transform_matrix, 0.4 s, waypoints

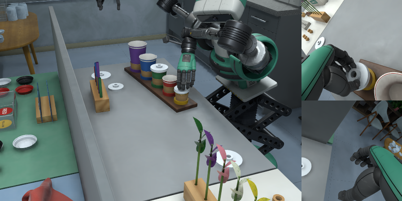R 580 -397 1113, 0 0 -100, 94 -35 0, 76, tips 15 1 125, 21 92 126, 4 92 125, -12 92 122, -27 93 108. L 391 119 878, 1 -1 -100, -50 -87 0, 25, tips 14 -27 124, 21 -67 125, 4 -67 125, -12 -62 122, -27 -64 110. Base. Camera 922 1284 1495, -28 -83 -48, -95 32 0
right matrix: 0.349 0.937 -0.004 0.580 0.937 -0.349 -0.003 -0.397 -0.004 -0.002 -1.000 1.113; gripper: 0.076; thumb: 0.015 0.001 0.125; index: 0.021 0.092 0.126; middle: 0.004 0.092 0.125; ring: -0.012 0.092 0.122; little: -0.027 0.093 0.108
left matrix: 0.867 -0.498 0.007 0.391 -0.498 -0.867 -0.009 0.119 0.011 0.004 -1.000 0.878; gripper: 0.025; thumb: 0.014 -0.027 0.124; index: 0.021 -0.067 0.125; middle: 0.004 -0.067 0.125; ring: -0.012 -0.062 0.122; little: -0.027 -0.064 0.110
base: 0.000 0.000 0.000

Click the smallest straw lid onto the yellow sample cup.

right matrix: 0.350 0.937 -0.005 0.580 0.937 -0.350 0.005 -0.396 0.003 -0.006 -1.000 1.112; index: 0.021 0.093 0.126; little: -0.027 0.094 0.108
left matrix: 0.867 -0.498 0.003 0.390 -0.498 -0.867 -0.010 0.118 0.008 0.007 -1.000 0.864; gripper: 0.011; thumb: 0.015 -0.034 0.123; index: 0.021 -0.064 0.125; middle: 0.004 -0.065 0.125; ring: -0.012 -0.063 0.122
